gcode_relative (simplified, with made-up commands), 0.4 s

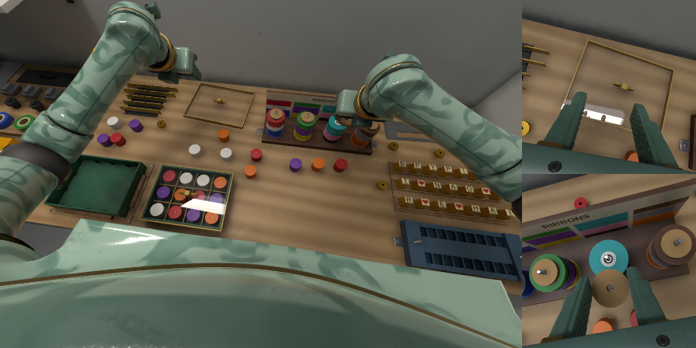R 514 -162 153, 49 1 -87, 0 -100 -1, 37. L 574 273 181, 57 -1 -82, 0 -100 1, 47. Base. Camera 121 9 568, 43 6 -90, 14 -99 0

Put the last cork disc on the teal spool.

T1 G91 G1 X1.0 Y1.5 Z-7.4 A0.0 B0.0 C0.0 S31.3
